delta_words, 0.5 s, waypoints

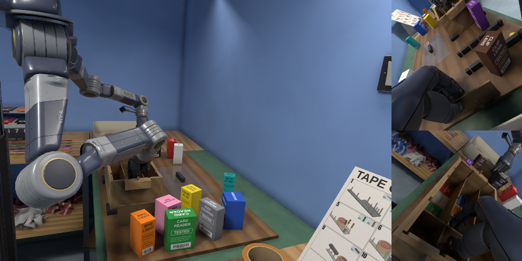R -181 380 834, -5 100 7, -41 -9 91, 15, tips 15 32 124, 24 62 126, 7 62 126, -10 41 62, -21 38 57. L -265 389 1356, 2 100 -7, -38 7 92, 0, tips 15 -40 124, 24 -53 125, 6 -54 125, -10 -40 62, -21 -40 56. Base. Camera 462, 2 22 98, 100 -8 0

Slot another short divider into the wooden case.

R right 2 up 79 near 7 ccw 8 open 1t500500500i500500500m500500500r500500504l500501502 L up 96 near 7t502487496i498506497m500505497r500499495l500499497
